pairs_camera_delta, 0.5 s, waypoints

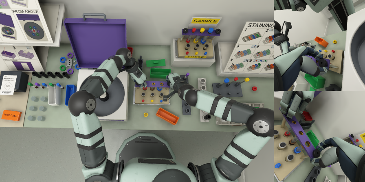R 174 -38 932, -1 26 97, -20 -95 25, 31, tips 13 17 104, 20 61 106, 5 61 105, -9 34 55. L 6 -43 932, -1 25 97, -78 -61 15, 31, tips 13 -17 104, 20 -61 105, 5 -61 105, -8 -34 55. Base. Camera 1036, 0 -25 -97

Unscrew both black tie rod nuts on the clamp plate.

R: position x=-2 y=-1 z=+0 rotation rx=-0.3 ry=+12.6 rz=+47.9 grip=+1 thumb thumb_x=+0 thumb_y=+0 thumb_z=+0 index index_x=+0 index_y=+0 index_z=+0 middle middle_x=+0 middle_y=+0 middle_z=+0 ring ring_x=+0 ring_y=+0 ring_z=+0 | L: position x=-2 y=-1 z=+0 rotation rx=-1.0 ry=+11.9 rz=+47.7 grip=+1 thumb thumb_x=+0 thumb_y=+0 thumb_z=+0 index index_x=+0 index_y=+0 index_z=+0 middle middle_x=+0 middle_y=+0 middle_z=+0 ring ring_x=+0 ring_y=+0 ring_z=+0 | base forward=+0 left=+0 turn_left=+0.0
